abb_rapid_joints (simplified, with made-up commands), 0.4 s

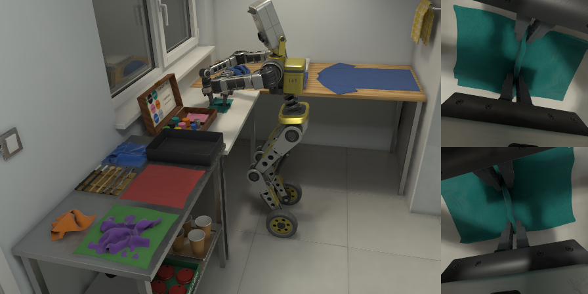R joints 80 24 -92 77 90 -88 -126, 473 -102 15, -17 0 -98, 0 100 0, 9. L joints 78 -3 -95 87 68 -85 92, 388 -102 15, 17 0 -98, 0 -100 0, 9. Torso joints 356. Base. Camera -242 2148 959, 25 -84 -48, -96 -26 -5
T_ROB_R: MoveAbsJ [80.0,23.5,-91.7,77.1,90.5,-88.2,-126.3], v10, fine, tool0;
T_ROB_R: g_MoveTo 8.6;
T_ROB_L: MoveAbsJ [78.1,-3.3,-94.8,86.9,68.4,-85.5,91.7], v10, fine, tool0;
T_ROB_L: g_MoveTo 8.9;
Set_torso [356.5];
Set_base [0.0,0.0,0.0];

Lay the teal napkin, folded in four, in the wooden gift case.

T_ROB_R: MoveAbsJ [80.1,23.6,-91.6,76.9,90.6,-88.5,-126.5], v10, fine, tool0;
T_ROB_R: g_MoveTo 6.7;
T_ROB_L: MoveAbsJ [78.2,-3.3,-94.6,87.3,68.6,-85.9,92.0], v10, fine, tool0;
T_ROB_L: g_MoveTo 6.0;
Set_base [-0.1,0.0,0.0];
